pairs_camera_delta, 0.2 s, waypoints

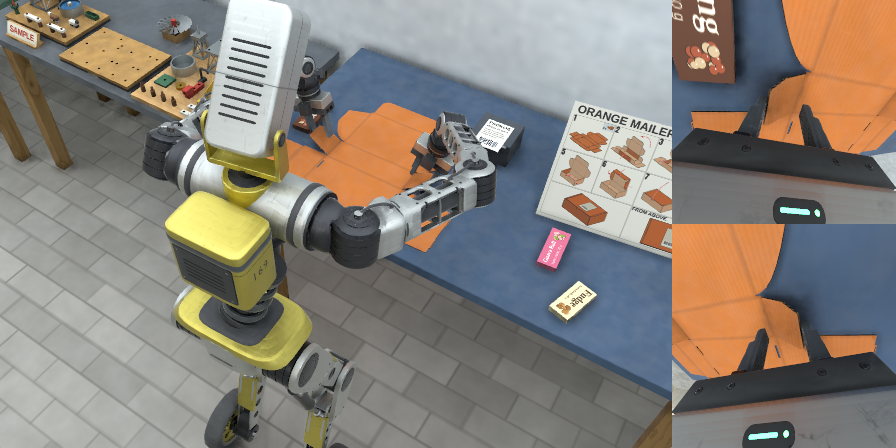R 230 -127 1751, -22 52 83, 80 58 -15, 46. L -42 -263 1874, 25 75 62, 79 21 -57, 46. Base. Camera 1285, -1 -66 -75

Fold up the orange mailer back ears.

R: position x=-13 y=-26 z=-6 rotation rx=+3.6 ry=-3.6 rz=+3.1 grip=-1 | L: position x=+12 y=-3 z=-26 rotation rx=-3.1 ry=+3.6 rz=-3.1 grip=-1 | base forward=+0 left=+0 turn_left=+0.0
